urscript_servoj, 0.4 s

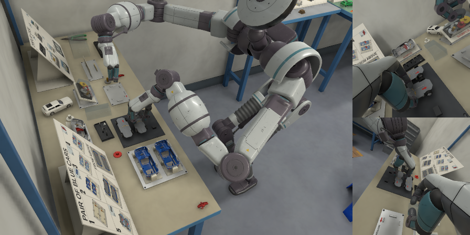R joints 119 56 -72 95 110 -74 -40, 759 -238 142, 0 0 -100, 23 97 0, 1, tips 24 43 134, 27 74 136, 9 54 93. L joints 91 24 -55 117 29 -104 64, 720 -25 46, 4 -5 -100, -100 -1 -4, 11, tips 21 -35 153, 23 -79 154, 9 -54 86. Torso joints 287. Base. Camera 1028 878 998, -35 -62 -70, -90 44 5
servoj([2.0717, 0.9844, -1.2503, 1.6596, 1.9224, -1.2836, -0.6901]) # right
rq_move(253) # right
set_thumb([0.024, 0.043, 0.134]) # right
set_index([0.027, 0.074, 0.136]) # right
set_middle([0.009, 0.054, 0.093]) # right
servoj([1.5955, 0.4194, -0.9584, 2.0485, 0.5053, -1.8115, 1.1221]) # left
rq_move(231) # left
set_thumb([0.021, -0.035, 0.153]) # left
set_index([0.023, -0.079, 0.154]) # left
set_middle([0.009, -0.054, 0.086]) # left
set_torso([0.287])
set_base([0.000, 0.000, 0.0000])

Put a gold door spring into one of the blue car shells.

rq_move(254) # right
set_thumb([0.024, 0.042, 0.134]) # right
set_index([0.027, 0.073, 0.136]) # right
servoj([1.6196, 0.4181, -0.9317, 2.0545, 0.5343, -1.8408, 1.1103]) # left
rq_move(255) # left
set_thumb([0.022, -0.038, 0.152]) # left
set_index([0.024, -0.074, 0.153]) # left
set_middle([0.009, -0.055, 0.083]) # left
